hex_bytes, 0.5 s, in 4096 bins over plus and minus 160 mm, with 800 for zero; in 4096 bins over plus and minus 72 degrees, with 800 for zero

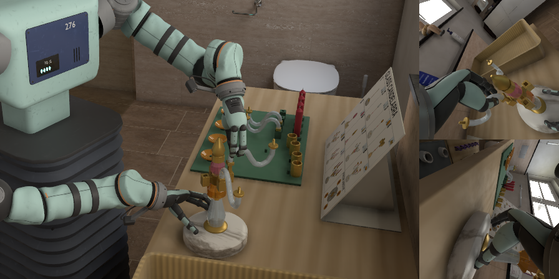R 1 782 1038, 74 59 -32, 45 -8 89, 79, tips 3 -6 103, 13 87 104, 3 85 105. L 67 588 1032, 4 100 -3, -32 4 94, 6, tips 13 -29 104, 20 -47 106, 5 -48 105. Base. Camera 818, 1 48 88, 100 -2 0

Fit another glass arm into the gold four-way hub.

800800800800800800071800800800800800800800800800807809888800800800FFF8008008008008008007FF80D7F4800800800
